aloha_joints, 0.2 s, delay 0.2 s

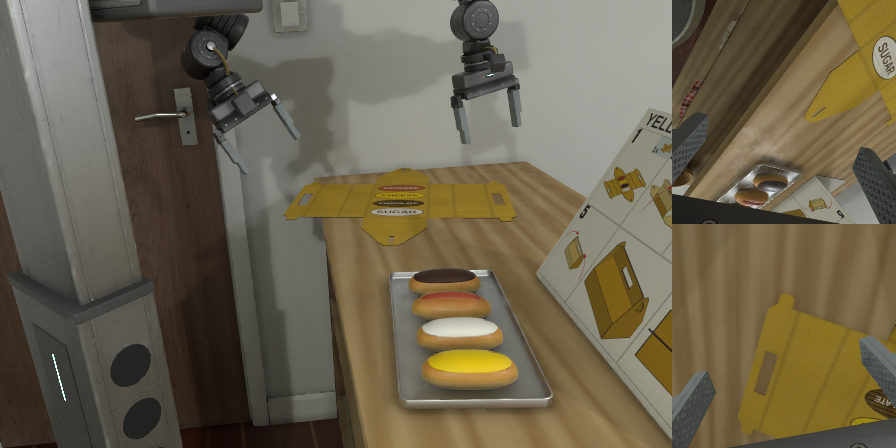R joints 85 22 -113 70 -69 -7 79, 616 -280 188, 10 -16 -98, -87 47 -16, 110. L joints 77 6 -129 133 -40 -62 79, 288 12 182, 25 -45 -86, 86 -29 41, 110. Torso joints 945. Base. Camera -428 -773 422, 70 62 -35, 64 -76 -5
[1.338, 0.101, -2.247, 2.325, -0.690, -1.085, 1.385, 1.00, 1.479, 0.383, -1.968, 1.213, -1.197, -0.114, 1.371, 1.00, 0.945, 0.000, 0.000, 0.000]

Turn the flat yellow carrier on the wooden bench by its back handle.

[1.333, 0.105, -2.246, 2.322, -0.686, -1.086, 1.373, 1.00, 1.460, 0.324, -2.005, 1.110, -1.192, -0.175, 0.775, 1.00, 0.946, 0.000, 0.000, 0.000]
